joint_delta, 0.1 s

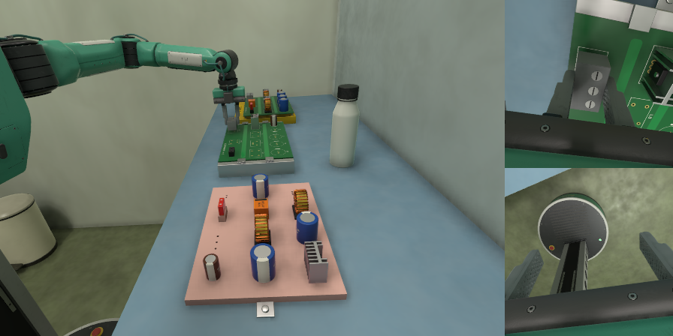R joints 110 52 -81 132 -64 100 -98, 381 -196 284, 0 0 -100, 0 -100 0, 110. L joints 94 90 -101 97 -91 83 107, 458 627 69, 0 0 -100, 98 18 0, 31. Torso joints 722. Base. Camera 730 -316 380, -19 86 -47, 98 18 -7

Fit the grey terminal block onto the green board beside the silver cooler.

L499499499499501498495469 B500500500
